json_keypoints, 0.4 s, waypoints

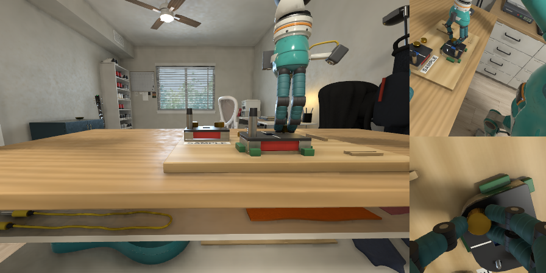R 517 -73 62, 1 0 -100, -99 11 -1, 16, tips 0 -18 145, 12 15 146, -12 16 147. L 299 268 322, 29 -84 -46, -86 -44 27, 126, tips 0 75 145, 12 -74 147, -12 -74 147. Base. Camera 180 18 88, 97 19 -17, 19 -98 0
{"right": {"points": [515.5, -72.9, 182.3, 534.5, -74.5, 62.5, 498.6, -70.6, 62.2], "thumb": [0.0, -17.8, 144.8], "index": [11.5, 15.3, 146.2], "middle": [-11.5, 15.6, 146.6]}, "left": {"points": [264.1, 368.3, 378.1, 236.3, 235.5, 341.9, 361.3, 300.2, 302.9], "thumb": [0.0, 75.1, 145.4], "index": [11.5, -74.1, 146.5], "middle": [-11.5, -74.1, 146.5]}, "base": [0.0, 0.0, 0.000]}

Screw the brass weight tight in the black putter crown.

{"right": {"points": [515.4, -72.8, 182.3, 537.6, -79.1, 62.5, 495.6, -65.9, 62.1], "thumb": [0.0, -22.1, 145.0], "index": [11.5, 19.6, 146.2], "middle": [-11.5, 19.7, 146.7]}, "left": {"points": [263.8, 368.5, 378.3, 236.0, 235.7, 342.1, 361.0, 300.5, 303.1]}, "base": [0.5, 0.2, 0.000]}
